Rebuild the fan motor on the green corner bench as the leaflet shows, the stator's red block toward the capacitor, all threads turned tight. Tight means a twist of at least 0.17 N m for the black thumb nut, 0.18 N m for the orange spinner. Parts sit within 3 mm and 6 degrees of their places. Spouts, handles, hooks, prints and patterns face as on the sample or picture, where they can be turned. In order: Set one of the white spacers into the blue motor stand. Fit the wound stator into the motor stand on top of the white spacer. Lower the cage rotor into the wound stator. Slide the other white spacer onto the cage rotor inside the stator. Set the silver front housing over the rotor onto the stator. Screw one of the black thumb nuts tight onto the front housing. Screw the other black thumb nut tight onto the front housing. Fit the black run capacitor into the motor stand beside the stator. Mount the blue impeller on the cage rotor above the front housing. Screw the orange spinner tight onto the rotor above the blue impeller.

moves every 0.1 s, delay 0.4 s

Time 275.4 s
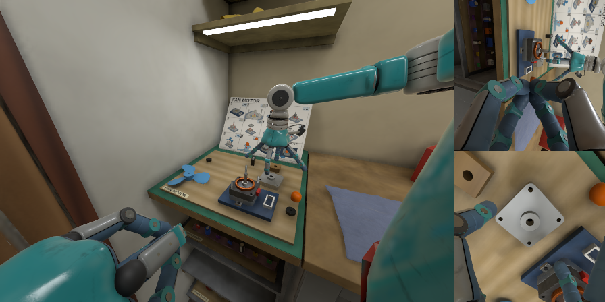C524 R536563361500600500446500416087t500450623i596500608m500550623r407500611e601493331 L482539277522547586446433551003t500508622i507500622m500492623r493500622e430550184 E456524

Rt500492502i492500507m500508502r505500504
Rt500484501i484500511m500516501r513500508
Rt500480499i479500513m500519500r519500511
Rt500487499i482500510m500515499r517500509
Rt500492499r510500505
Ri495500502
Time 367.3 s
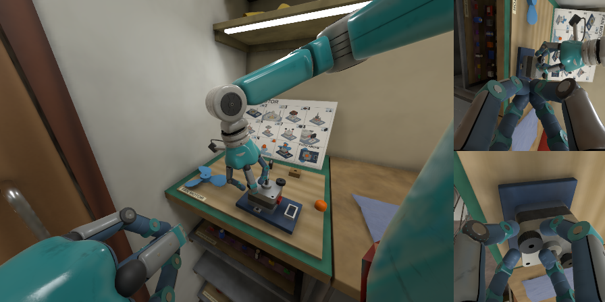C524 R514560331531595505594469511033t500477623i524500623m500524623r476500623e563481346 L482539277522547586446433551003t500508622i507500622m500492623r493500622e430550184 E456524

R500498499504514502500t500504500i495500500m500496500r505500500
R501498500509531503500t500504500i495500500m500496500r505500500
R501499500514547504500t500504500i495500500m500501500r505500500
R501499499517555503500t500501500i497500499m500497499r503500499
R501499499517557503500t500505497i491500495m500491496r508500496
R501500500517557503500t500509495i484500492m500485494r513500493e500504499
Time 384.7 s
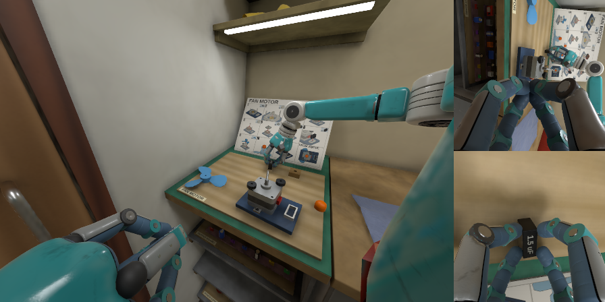C524 R544573386474596512466479592025t500482624i520500624m500519624r481500624e603507324 L482540277522547586446433551003t500508622i507500622m500492623r493500622e430550184 E456524

hold
R500494500i483500491m500483491
R500486500
R500479500
R501478499
R500483499
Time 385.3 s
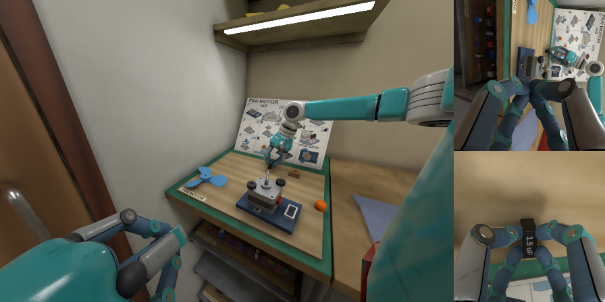C524 R544573386474596512466479592020t500483623i517500622m500517622r483500623e603507324 L482540277522547586446433551003t500508622i507500622m500492623r493500622e430550184 E456524

hold
hold
hold
hold
B500500499
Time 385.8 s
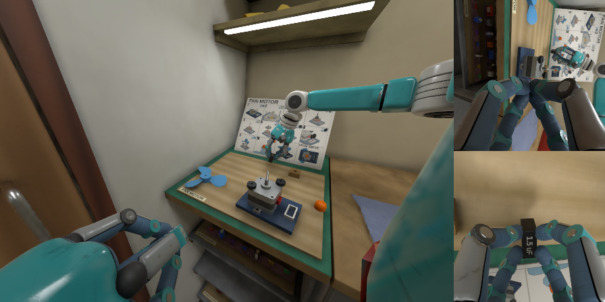C524 R544565386474596512466479592020t500483623i517500622m500517622r483500623e605503325 L482540277522547586446433551003t500508622i507500622m500492623r493500622e430550184 E456524

B502500489
B506500472
R502499500 B509499455
Rt500513493i484499492m499484492r519499489 B510499447
R502499500 B509498450
L501499500 B507496464
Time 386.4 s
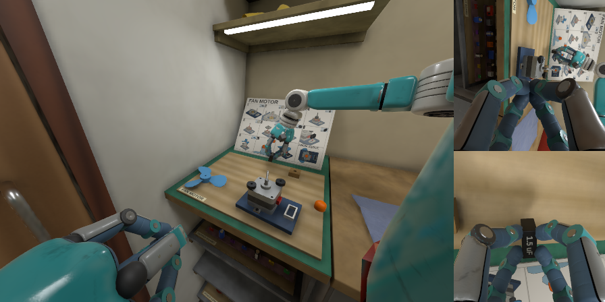C524 R544565386474596512466479592020t500483623i517500622m500517622r483500623e605503325 L482540277522547586446433551003t500508622i507500622m500492623r493500622e430550184 E456524

R499498499 B504495483
R498499500 L500499500
hold
R500498499 L500498498
hold
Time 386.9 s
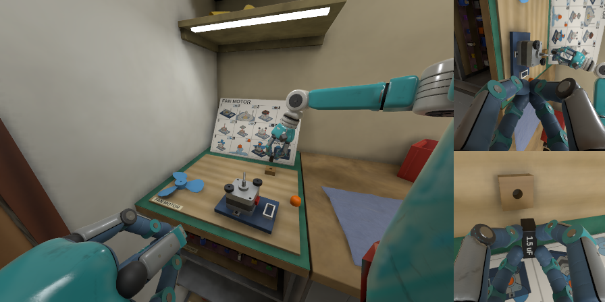C524 R544565386474596512466479592020t500483623i517500622m500517622r483500623e605502325 L482540277522547586446433551003t500508622i507500622m500492623r493500622e430550184 E456524

hold
Ri484499493m499484492r519499489
Ri484499493m499484492r519499489
Ri484499493m499484492r519499489
Ri484499492m499484492r519499489
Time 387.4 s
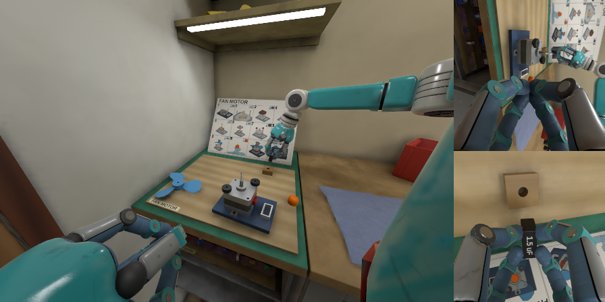C524 R544565386474596512466479592020t500483623i517500622m500517622r483500623e605502325 L482539277522547586446433551003t500508622i507500622m500492623r493500622e430550184 E456524

R500498499i484499492m499484492r519499489 B500500500
R498496492i484499492m498484492r519499489
R496493481500501499500i484499492m498484492r519499489
R491490469499501498500i484499492m498484492r519499489
R487488461i484499492m498484492r519499489
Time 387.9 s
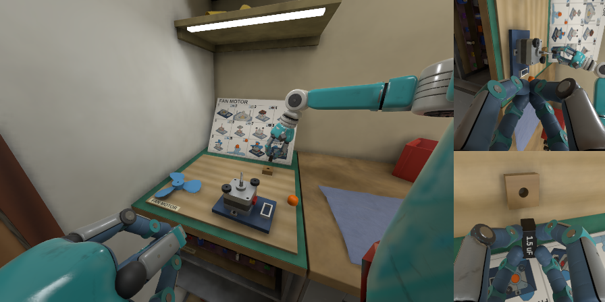C524 R544565386474596512466479592020t500483623i517500622m500517622r483500623e605502325 L482539277522547586446433551003t500508622i507500622m500492623r493500622e430550184 E456524

R486486455499501498500i484498492m498484492r519499489
R486485453499501498500i484498492m498484492r519498489
R486484453499501498500i484498492m498484492r519498489
R485485453499501498500i484498493m498484493r520498489
R485487453498501498500i484498493m498484493r520498489
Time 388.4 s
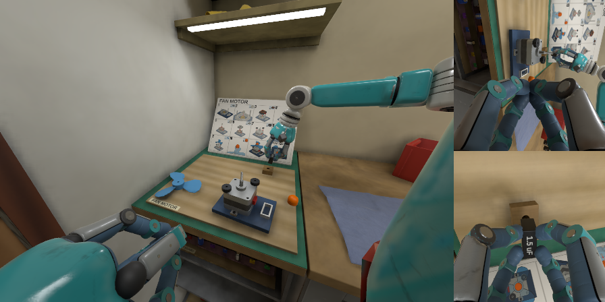C524 R540561374476596511467481592020t500483623i517500622m500517622r483500623e609499322 L482539277522547586446433551003t500508622i507500622m500492623r493500622e430550183 E456524

R485489452498501499500i484498492m498484492r520498489
R485494452499501499500i484498492m498484492r519498489
R485503453499501498500i484498492m498484492r519498489
R487515458498501498500i484498492m498484492r519498489
R489524465498501498500i484498492m498484492r519498489
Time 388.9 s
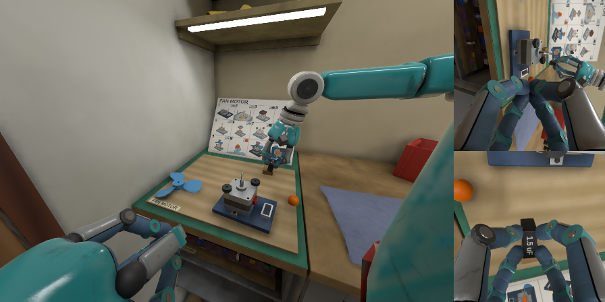C524 R533554351480597511468483593020t500483623i517500622m500517622r483500623e612495321 L482539277522547586446433551003t500508622i507500622m500492623r493500622e430550184 E456524

R493525476499501499500i484498492m498484492r519498489
R496520487i484498492m498484492r519498489
R499512494i484498492m498484492r519498489
Ri484498492m498484492r519498489
Ri484498492m498484492r519498489
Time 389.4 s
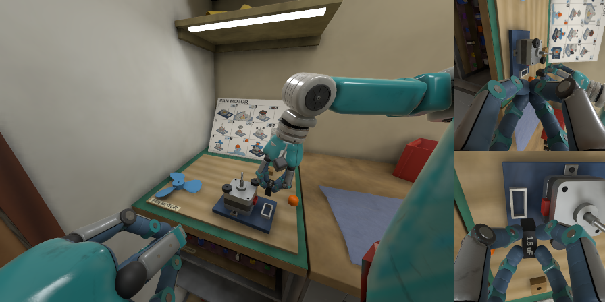C524 R525559326484598508469487594020t500483623i517500622m500517622r483500623e607506322 L482539277522547586446433551003t500508622i507500622m500492623r493500622e430550184 E456524

Ri484498492m498484492r519498489
Ri484498492m498484492r520498489
Ri484498492m498484492r520498489
R500500500500500499500i484498492m498484492r520498489
R500502500500500497500i484498492m498484492r520498489
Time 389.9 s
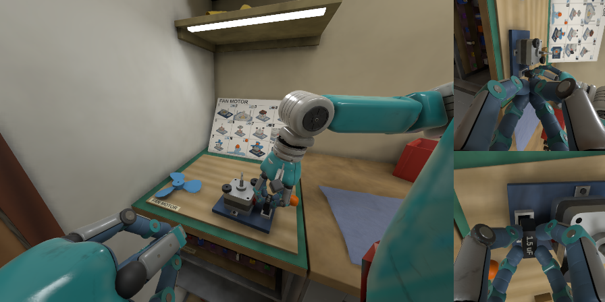C524 R524565322484598508469487594020t500483623i517500622m500517622r483500623e606511320 L482539277522547586446433551003t500508622i507500622m500492623r493500622e430550184 E456524

R500503500500500497500t500513492i484498492m498484492r520498488
R500505500500500497500i484498492m498484492r520498488
R500505500i484498492m498484492r520498489
R500505500i484498492m498484492r520498489
R501503500i485498492m498484492r520498488
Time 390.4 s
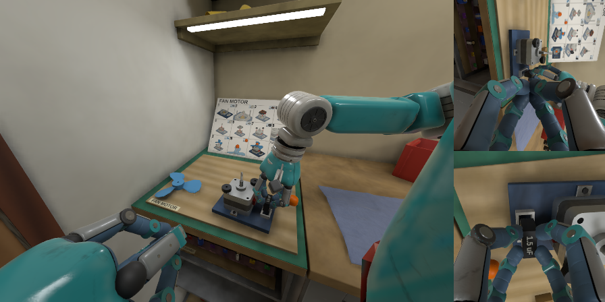C524 R524565322486599508469488594020t500483623i517500622m500517622r483500623e604512320 L482539277522547586446433551003t500508622i507500622m500492623r493500622e430550184 E456524

R501501499i485498492m498484492r520498488
Ri485498492m498484492r520498488
Ri485498493m498484492r520498489
Ri485498493m498484492r520498488
R501500500500500501500t500507496i491499496m499491496r511499494
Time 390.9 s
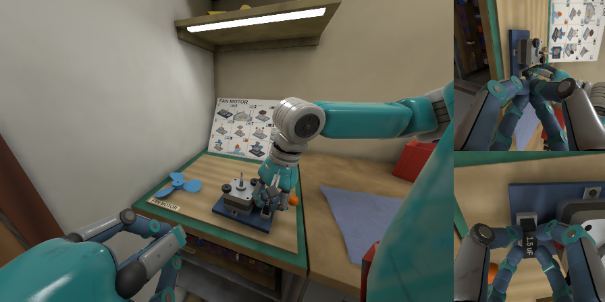C524 R524568323489599508469489594020t500484622i517500622m500517622r483500623e603513320 L482539277522547586446433551003t500508622i507500622m500492623r493500622e430550184 E456524

R501500501500500503500t500501500i499500500m500499500r501500500
R501499501500499503500t500499500i501500500m500501500r499500500
R502499501500500502500t500498500i502500500m500502500r497500500
R501498501500500501500t500497500i503500500m500503500r497500500
R501494500i503500500m500503500r497500500
